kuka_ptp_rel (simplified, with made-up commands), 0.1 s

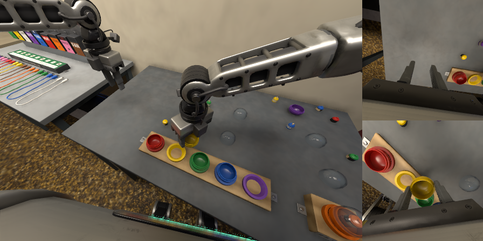R joints 104 9 -109 110 -82 70 52, 328 20 77, 0 0 -100, 71 -71 0, 57. L joints 121 55 -124 92 -73 82 13, 469 330 157, 0 0 -100, -30 -95 0, 40. Torso joints 412. Base. Head 10 51. Camera 115 13 430, 62 11 -77, 18 -98 0

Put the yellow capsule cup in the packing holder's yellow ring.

R: PTP_REL {A1 -0.48, A2 -2.12, A3 0.11, A4 -0.45, A5 -0.41, A6 -0.26, A7 1.81}
R: GRIP(54.1)
L: PTP_REL {A1 -0.01, A2 -0.06, A3 0.01, A4 0.00, A5 0.00, A6 0.00, A7 0.06}
